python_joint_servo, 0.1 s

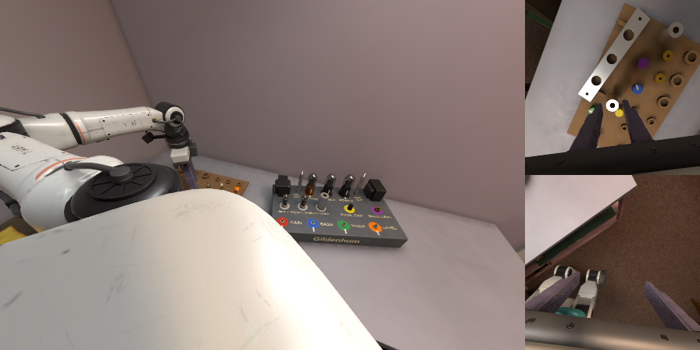R joints 110 63 -77 123 -65 110 -114, 330 -260 1092, 0 0 -100, 0 -100 0, 128. L joints 85 134 -95 109 -89 81 -38, 109 623 893, 0 0 -100, 22 98 0, 39. Torso joints 359. Base. Head 62 40. Camera 110 75 1338, 36 68 -64, 88 -47 0
right.servo_j([1.916, 1.094, -1.345, 2.145, -1.128, 1.917, -1.993])
right.gripper.move(0.128)
left.servo_j([1.477, 2.337, -1.655, 1.895, -1.555, 1.408, -0.670])
left.gripper.move(0.039)
torso.move(0.359)
base.move(0.000, 0.000, 0.000)
head.move(1.082, 0.697)

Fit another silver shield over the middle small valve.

left.servo_j([1.478, 2.334, -1.667, 1.894, -1.560, 1.397, -0.668])
